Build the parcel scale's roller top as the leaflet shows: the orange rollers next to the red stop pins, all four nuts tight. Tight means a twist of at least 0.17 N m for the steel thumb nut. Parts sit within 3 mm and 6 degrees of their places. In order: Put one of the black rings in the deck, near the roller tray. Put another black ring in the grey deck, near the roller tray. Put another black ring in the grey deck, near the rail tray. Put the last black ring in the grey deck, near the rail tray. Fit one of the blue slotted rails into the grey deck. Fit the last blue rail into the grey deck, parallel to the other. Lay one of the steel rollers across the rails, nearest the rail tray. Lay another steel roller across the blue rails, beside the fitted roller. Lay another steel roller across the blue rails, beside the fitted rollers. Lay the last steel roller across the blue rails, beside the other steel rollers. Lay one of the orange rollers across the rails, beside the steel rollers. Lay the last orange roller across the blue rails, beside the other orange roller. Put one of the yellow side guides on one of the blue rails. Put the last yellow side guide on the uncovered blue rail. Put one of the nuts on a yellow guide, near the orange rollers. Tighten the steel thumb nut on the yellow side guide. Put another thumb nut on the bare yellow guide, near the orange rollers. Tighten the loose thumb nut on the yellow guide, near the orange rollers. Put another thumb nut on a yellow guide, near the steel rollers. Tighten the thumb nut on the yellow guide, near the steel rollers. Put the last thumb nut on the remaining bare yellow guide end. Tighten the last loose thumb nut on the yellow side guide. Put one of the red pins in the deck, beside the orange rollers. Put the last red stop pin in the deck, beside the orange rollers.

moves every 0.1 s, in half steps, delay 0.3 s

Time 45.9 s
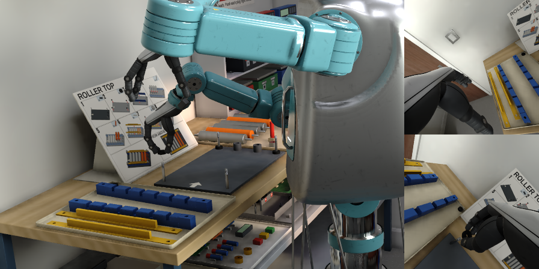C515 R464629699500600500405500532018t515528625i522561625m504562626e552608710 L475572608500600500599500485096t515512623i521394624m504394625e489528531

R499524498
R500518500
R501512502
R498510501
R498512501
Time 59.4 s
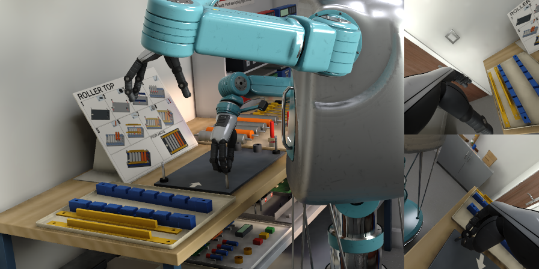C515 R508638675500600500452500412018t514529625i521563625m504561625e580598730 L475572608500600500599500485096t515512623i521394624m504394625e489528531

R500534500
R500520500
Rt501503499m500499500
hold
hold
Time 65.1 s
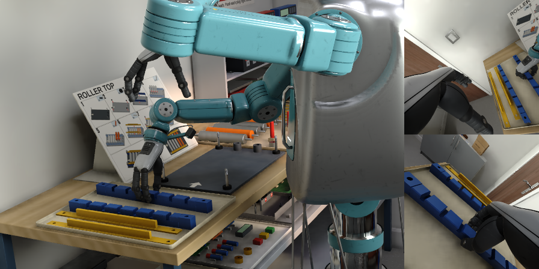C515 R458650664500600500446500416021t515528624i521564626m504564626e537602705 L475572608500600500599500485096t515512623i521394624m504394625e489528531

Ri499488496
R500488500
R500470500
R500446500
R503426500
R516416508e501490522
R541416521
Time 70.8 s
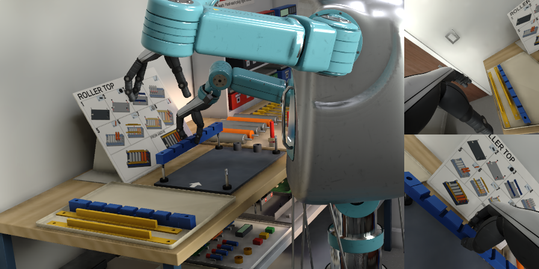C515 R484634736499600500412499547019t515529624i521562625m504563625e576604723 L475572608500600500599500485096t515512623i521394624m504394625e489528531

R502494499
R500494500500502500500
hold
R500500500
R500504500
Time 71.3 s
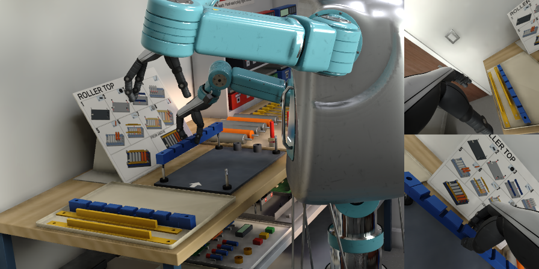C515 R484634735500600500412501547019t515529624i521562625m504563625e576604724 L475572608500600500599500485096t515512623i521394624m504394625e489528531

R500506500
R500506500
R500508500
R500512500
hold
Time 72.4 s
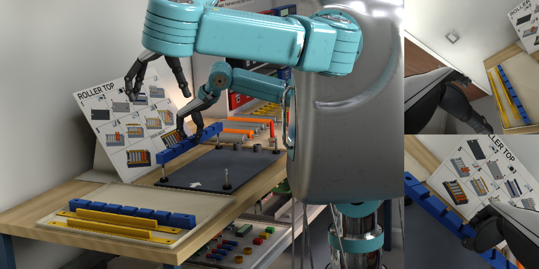C515 R484634735500600500412499548019t515529624i521562625m504563625e576604723 L475572608500600500599500485096t515512623i521394624m504394625e489528531

R500472500
R500488500
hold
hold
hold
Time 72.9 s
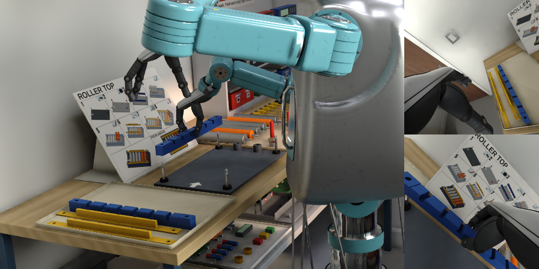C515 R484628735498600500412498548019t515529624i521562625m504563625e575603725 L475572608500600500599500485096t515512623i521394624m504394625e489528531

R500510500500502497500
R500520500
R500524500500502497500
R500520500
R500514500
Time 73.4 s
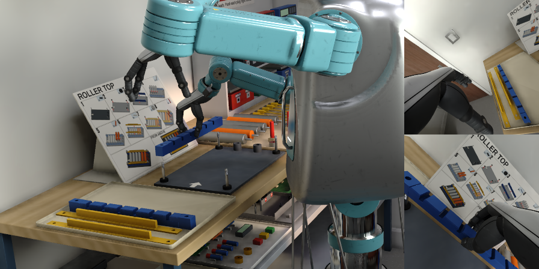C515 R484629735499600500413499548019t515529624i521562625m504563625e575603725 L475572608500600500599500485096t515512623i521394624m504394625e489528531

R500508500
R500506500
R500506500
R500508500
R500508500
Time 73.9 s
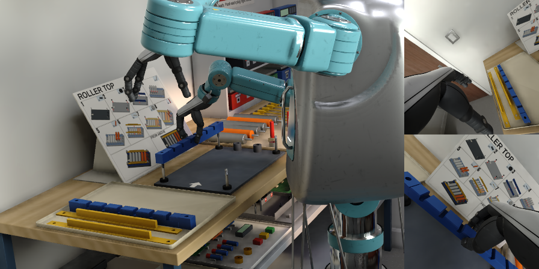C515 R484634736500600501413500549019t515529624i521562625m504563625e575604723 L475572608500600500599500485096t515512623i521394624m504394625e489528531

hold
hold
hold
R500506500t503517495i499489497
R500512500
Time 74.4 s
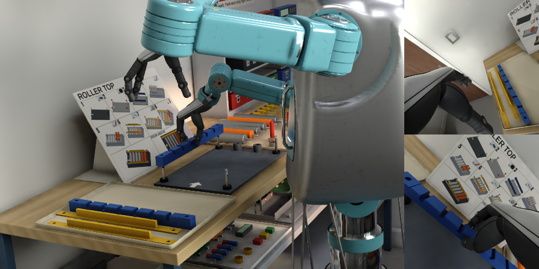C515 R484635736500600501413500549019t515529624i521562625m504563625e576605723 L475572608500600500599500485096t515512623i521394624m504394625e489528531

R502516499
R500514500
R500508500
hold
hold
R500494503498500501500t504524492i500484494m501493497
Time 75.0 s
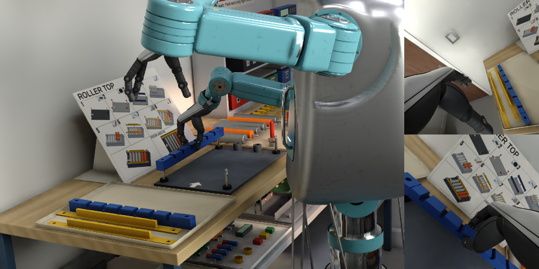C515 R484639735500600500413500549019t515529624i521562626m504563625e576605722 L475572608500600500599500485096t515512623i521394624m504394625e489528531

R499490506494500502500t504527490i500482493m501492496
Rt504529489i499481492m501490496
hold
Ri498481493
R502498499
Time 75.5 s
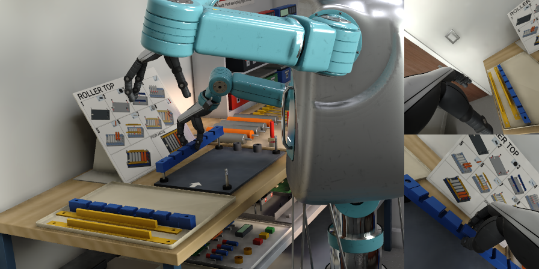C515 R484638736499600499413500549018t516529624i522562626m504563625e577605722 L475572608500600500599500485096t515512623i521394624m504394625e489528531

R503500498
R503500498
R502500496
R502500496
R502502499
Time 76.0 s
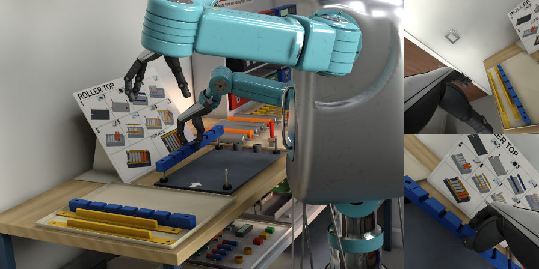C515 R484638736499600498413500549018t515529624i521562626m505563625e577605722 L475572608500600500599500485096t515512623i521394624m504394625e489528531

R501502502
R500502503
R498502504
R498500501
R500500500
hold
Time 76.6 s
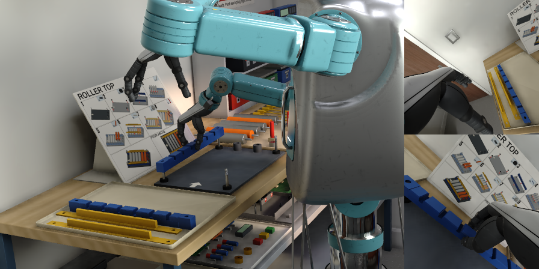C515 R484639736499600498413500549018t515529624i521562626m505563625e577605722 L475572608500600500599500485096t515512623i521394624m504394625e489528531

hold
hold
R502512499501502504500
R503526500500502507500
R503532500
R500528500
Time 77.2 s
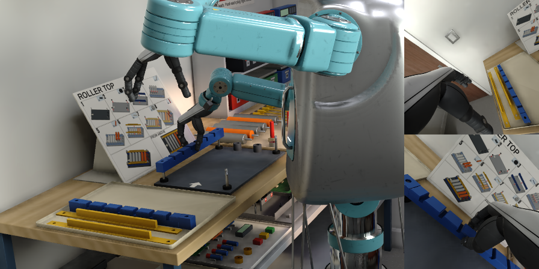C515 R484639736499600498413500549018t515529624i520562626m505563625e577605722 L475572608500600500599500485096t515512623i521394624m504394625e489528531

R500518500500500500500
hold
hold
R500502500t503522493i500485495m500493498
Rt501508498i500495498m500498499
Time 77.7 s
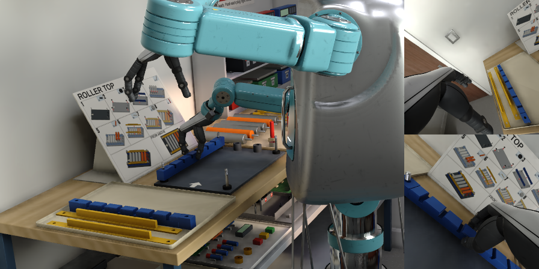C515 R484646736496600498413497549018t515529624i520562626m505563625e579607719 L475572608500600500599500485096t515512623i521394624m504394625e489528531

Rt500499500i500501500m500501500
Rt500499500i499501500m500501500
Rt500498500i499501500m500502500
Rt500498500i500502500m500502500
Rt500495500i500507500m500505500
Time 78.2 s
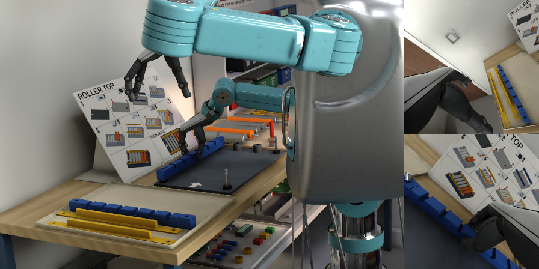C515 R484646736496600498413497549021t515528624i521564626m505564625e579607719 L475572608500600500599500485096t515512623i521394624m504394625e489528531

Rt500492500i500510500m500508500
Rt500495500i500507500
hold
Ri501500499
hold
R500496500
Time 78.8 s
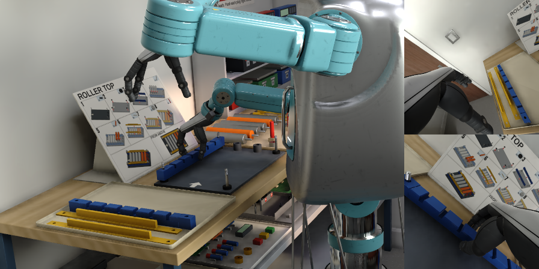C515 R484646736496600498413497549038t515520624i521573626m505574626e579607719 L475572608500600500599500485096t515512623i521394624m504394625e489528531

R500482500
R500462500500498500500
R498442494500488500500
R493430485500476500500
R482434456502464499500
R470444425500456497500
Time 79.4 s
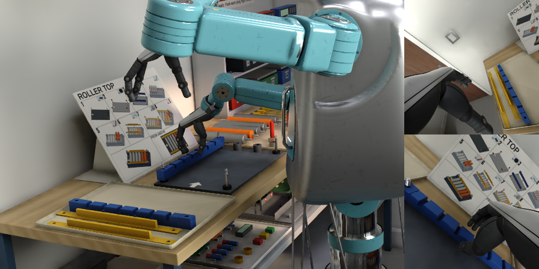C515 R484641736496600498412497548038t515520624i521573625m505574626e579607720 L475572608500600500599500485096t515512623i521394624m504394625e489528531

R461468396500450497500
R456488383500448500500
R454498377500446500500
R451500376500446500500
R453500375500446500500
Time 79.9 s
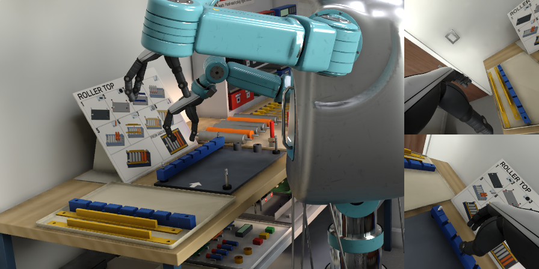C515 R477628718498600498401498513038t515520624i521573625m505574626e572602726 L475572608500600500599500485096t515512623i521394624m504394625e489528531

R453500375500446500500
R453500375500446500500
R453500375500446500500
R453500375500446500500
R454500377500448500500
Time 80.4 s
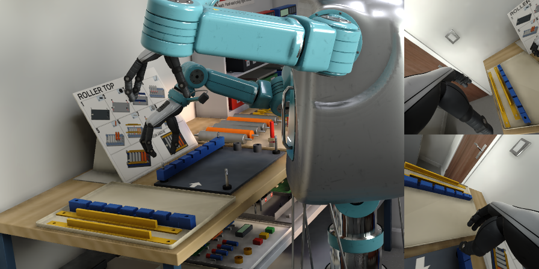C515 R463627682500600499408499460038t515520624i521573625m505574626e549602717 L475572608500600500599500485096t515512623i521394624m504394625e489528531

R456500383501450502500
R458502389501452502500
R463508402501458502500
R471516422500464500500
R482530451498476501500
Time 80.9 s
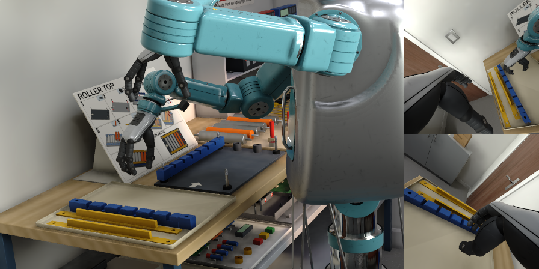C515 R453628653501600500433500425038t515520624i521573625m505574626e531599704 L475572608500600500599500485096t515512623i521394624m504394625e489528531

R491536474498488501500
R497526492
R499510498
hold
hold
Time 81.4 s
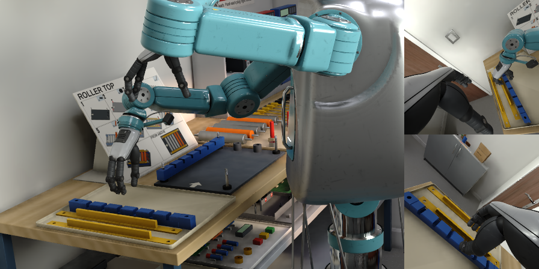C515 R447634638501600500453500412038t515520624i521573625m505574626e520594690 L475572608500600500599500485096t515512623i521394624m504394625e489528531

hold
R500522503t501502500m500499500
R500542503t501508499i500496500m500497499
R500548500t500502500i500499500m500499500
R500540500t500508498i500495499m500497499
R500532500t500498500i500500501m499500500
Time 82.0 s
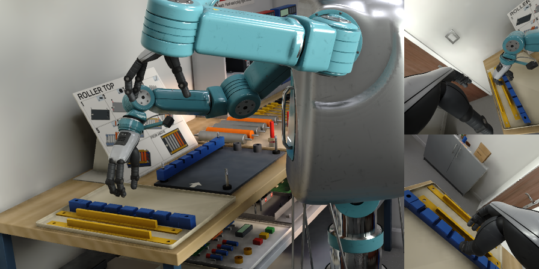C515 R447636639500600500452500412038t515520624i521573625m505573626e520594690 L475572608500600500599500485096t515512623i521394624m504394625e489528531

R500524500t500497501i500501501
R500516500
R501512502
R502508506
R504504509
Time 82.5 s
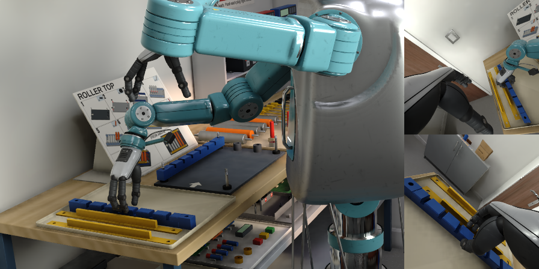C515 R447646639500600500452500412032t515524624i521571626m504571625e522596687 L475572608500600500599500485096t515512623i521394624m504394625e489528531

R504502509
R506502511
R503504508m501499500
R500508503i499498499m501498500
R499510498
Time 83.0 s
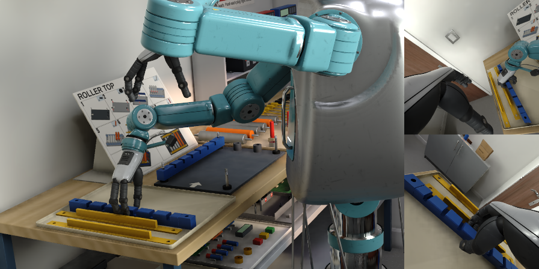C515 R448648640500600500453500412035t515522625i521572626m504573625e523597688 L475572608500600500599500485096t515512623i521394624m504394625e489528531

Rm500498500
R500506500
Ri500499500
hold
hold
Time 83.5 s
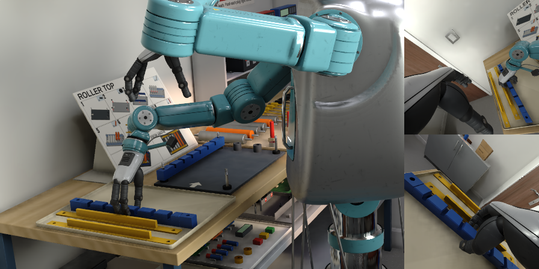C515 R448649640500600499452499412034t515522625i521571625m504571625e523597688 L475572608500600500599500485096t515512623i521394624m504394625e489528531

Rt500506499i501496500
Rt500506500m500501500
Rt500505500i500501500
Rt500504500
Rt500504500
Rt500504500
Rt500504500
Rt500504500
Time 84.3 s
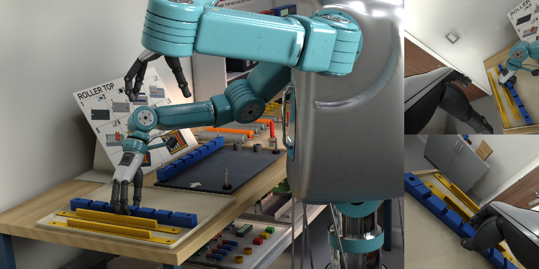C515 R448649640500600499452499412027t515528624i521571625m505571625e523597688 L475572608500600500599500485096t515512623i521394624m504394625e489528531

Rt500504500
Rt500500499
Rt500505498i500496499m500499500
Rt501512496i500492498m500496499
Rt501516495i500490498m500495499
hold
R502494499t501514495
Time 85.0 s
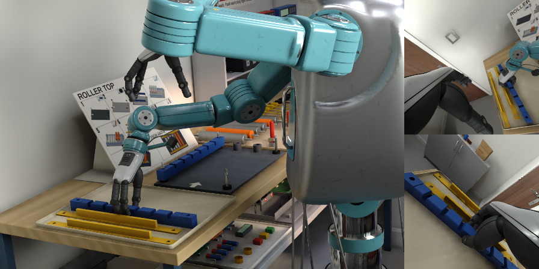C515 R448649641500600499452499412021t515534624i521570625m505571625e523597688 L475572608500600500599500485096t515512623i521394624m504394625e489528531

R502476499
R500458497500498500500i499490498
R499444498501496502500m500495498
R500446500500492500500
R503456500500486500500
R506468501500478500500
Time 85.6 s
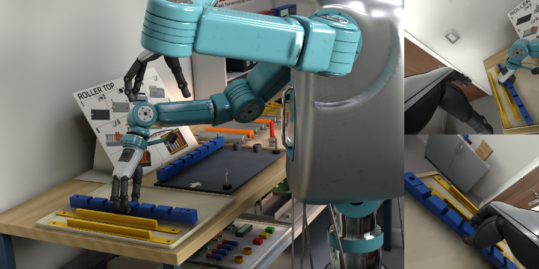C515 R448644640500600500453500412019t515536624i521570625m505571625e522596690 L475572608500600500599500485096t515512623i521394624m504394625e489528531

R507470500500472500500
R512472499500468500500
R516472498500464500500
R520476500500462500500
R523476500500460500500
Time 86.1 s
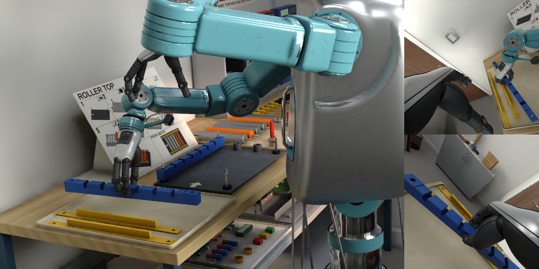C515 R449633641499600500470500405019t515536624i521570625m505570625e519592691 L475572608500600500599500485096t515512623i521394624m504394625e489528531

R526480501500460497500
R527484499500462497500
R529490498500462500500
R530492500500462500500
R532494499500460500500
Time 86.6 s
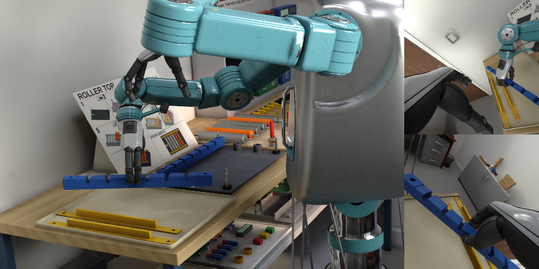C515 R454628640500600500501500400019t515536624i521570625m505570625e516588691 L475572608500600500599500485096t515512623i521394624m504394625e489528531

R532496499500460500500e492486503
R532498499502462499500e489480508
R531498501502462499500e488476511
R531498501499462498500e489478508
R531498501499462498500e490480507
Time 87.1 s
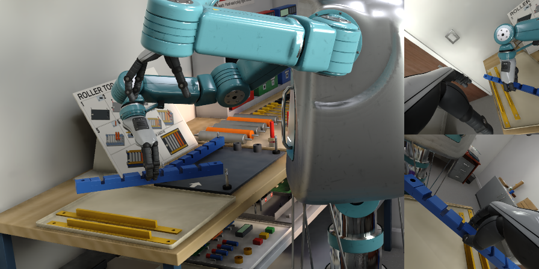C515 R463626640499600500539500408019t515536624i521570625m505570625e513584691 L475572608500600500599500485096t515512623i521394624m504394625e489528531

R530498500500464500500e491482504
R530500500500468500500e492482506
R528498501500474500500t501512496e494484509
R528500501502478499500e498490511
R534498499502484499500e504502515
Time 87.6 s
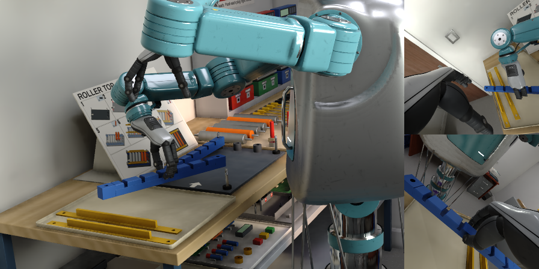C515 R471626640499600500566500424019t515536624i521570625m505570625e511580692 L475572608500600500599500485096t515512623i521394624m504394625e489528531

R544498499499492498500e514514525
R540498500499496498500e517514525
R523498500
hold
hold
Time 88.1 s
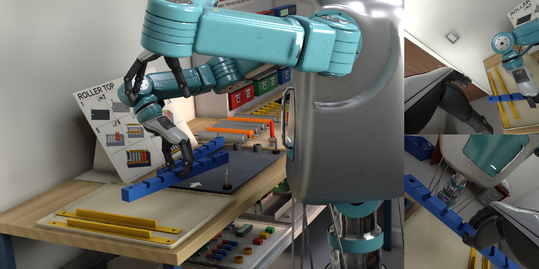C515 R481626640500600500578500437019t515536624i521569625m505570624e513580698 L475572608500600500599500485096t515512623i521394624m504394625e489528531

hold
hold
B498495501
B494488503
B490478506
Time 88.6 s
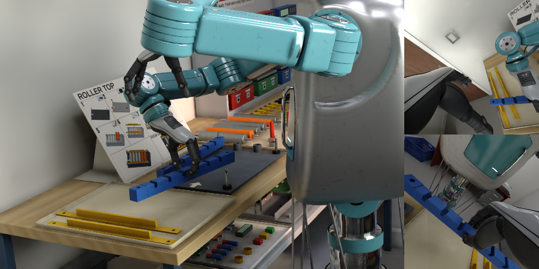C515 R482626640500600500578500438019t515536624i521569625m505570624e513580698 L475572608500600500599500485096t515512623i521394624m504394625e489528531

B486470508
B482462510
B479455511
B476449513
B474445514
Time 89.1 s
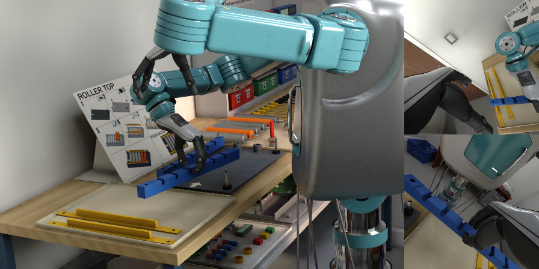C515 R488626648500600500579500439019t515536624i521569625m505570624e519580708 L481572615500600500599500487096t515512623i521394624m504394625e499528541

B473441515
B472439515
B472438516
B472439516
B473441515
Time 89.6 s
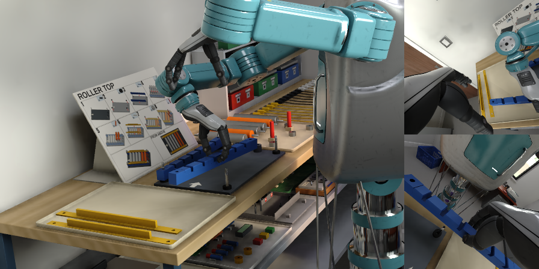C515 R504626670500600500583500443019t515536624i521569625m505570624e532580734 L499572638500600500600500492096t515512623i521394624m504394625e521528565

B474444514
B476448513
B478453512
B481460511
B485467509
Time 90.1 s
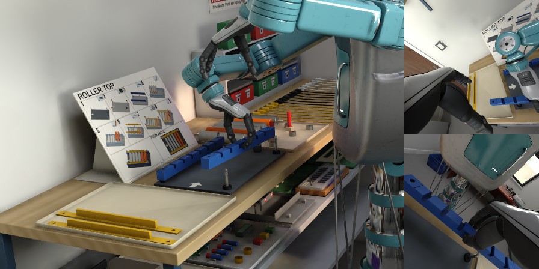C515 R519626694500600500585500448019t515536624i521569625m505570624e542580755 L516572661500600500600500497096t515512623i521394624m504394625e539528587

B489475506
B493484504
B496493502
hold
hold
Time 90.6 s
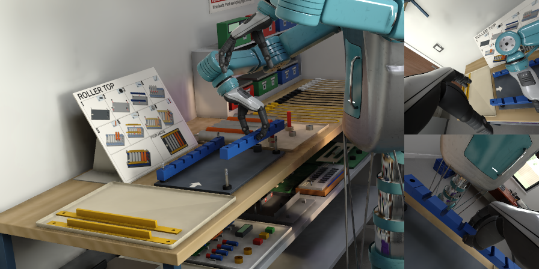C515 R529626711500600500587500451019t515536624i521569625m505570624e550580773 L526572678500600500600500501096t515512623i521394624m504394625e553528604

hold
hold
hold
hold
R489504498502498496500
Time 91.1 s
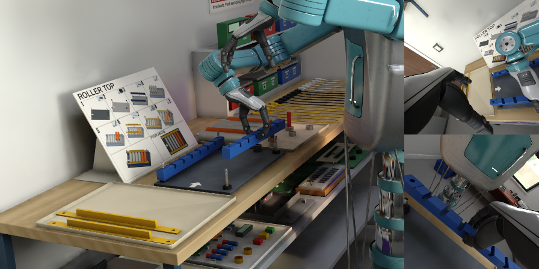C515 R529626712500600500587500451019t515536624i521569625m505570624e550580774 L527572679500600500600500501096t515512623i521394624m504394625e554528606

R479510499504498495500
R482508499504498495500e489484478
hold
hold
R500498500
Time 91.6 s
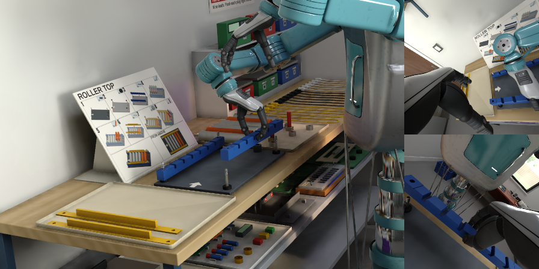C515 R527628712503600502588498452019t515535624i521569625m505570624e549579771 L527572679500600500600500501096t515512623i521394624m504394625e554528606

hold
R499504498
R496512498499500498500
R496518498
R497518500499500498500
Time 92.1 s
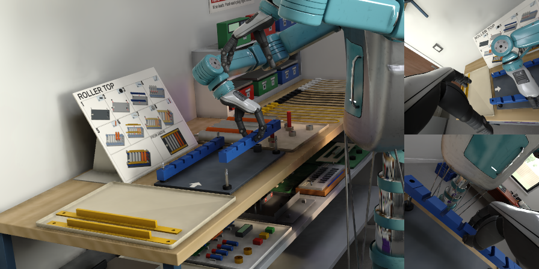C515 R526628712503600502588498453019t515535624i521569625m505570624e549578770 L527572679500600500600500501096t515512623i521394624m504394625e554528606

R499514498
R499510498
R500506500
R500506500
R500506500
